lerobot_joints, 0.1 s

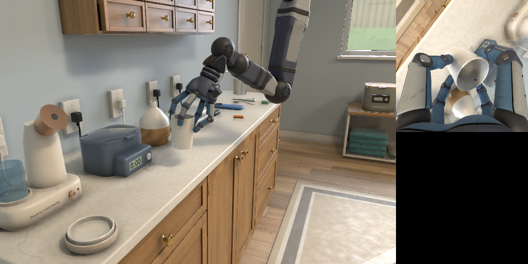R joints -52 2 128 -1 -100 51, 242 316 134, 31 40 -86, 95 -3 32, 65, tips 0 -34 146, 49 -1 146, 0 47 146, -33 0 145. Torso joints 416. Base. Camera -185 1135 389, 41 -86 -29, -91 -43 -1
{"j1.pos": -52.5, "j2.pos": 1.9, "j3.pos": 128.4, "j4.pos": -0.7, "j5.pos": -100.2, "j6.pos": 50.7, "grip.pos": 43, "thumb_x.pos": 0.0, "thumb_y.pos": -33.5, "thumb_z.pos": 145.5, "index_x.pos": 48.7, "index_y.pos": -0.9, "index_z.pos": 146.0, "middle_x.pos": -0.4, "middle_y.pos": 47.5, "middle_z.pos": 146.1, "ring_x.pos": -32.9, "ring_y.pos": -0.5, "ring_z.pos": 145.5, "t1.pos": 415.9, "forward.pos": 0.0, "left.pos": 0.0, "turn_left.pos": 0.0}

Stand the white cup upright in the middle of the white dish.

{"j1.pos": -52.4, "j2.pos": 1.9, "j3.pos": 128.5, "j4.pos": -0.7, "j5.pos": -100.2, "j6.pos": 50.6, "grip.pos": 33, "thumb_x.pos": 0.0, "thumb_y.pos": -28.9, "thumb_z.pos": 144.2, "index_x.pos": 32.7, "index_y.pos": 4.9, "index_z.pos": 143.0, "middle_x.pos": 4.1, "middle_y.pos": 32.0, "middle_z.pos": 143.1, "ring_x.pos": -22.0, "ring_y.pos": 1.2, "ring_z.pos": 142.1, "t1.pos": 415.9, "forward.pos": 0.0, "left.pos": 48.0, "turn_left.pos": 0.0}
